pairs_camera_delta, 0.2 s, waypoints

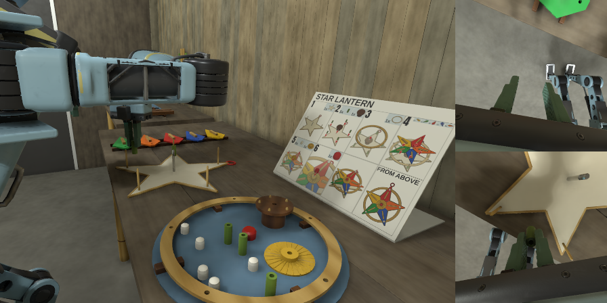R -282 -27 826, -2 95 30, 96 9 -26, 14. L -573 -147 1027, -4 96 29, 57 26 -78, 40. Base. Camera 338, 3 -95 -30

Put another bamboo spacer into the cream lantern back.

R: position x=-38 y=-20 z=+54 rotation rx=+0.6 ry=-2.8 rz=-0.8 grip=-14 | L: position x=+0 y=-1 z=+0 rotation rx=+0.1 ry=-0.5 rz=-0.3 | base forward=-1 left=+0 turn_left=+0.0
